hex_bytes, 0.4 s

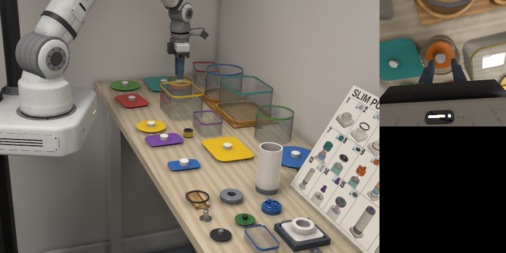R -18 575 1877, 0 100 0, 23 0 -97, 35. Base. Camera 671, 1 38 92, 100 -4 0

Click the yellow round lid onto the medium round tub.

64AB43719800800800ADA800800800
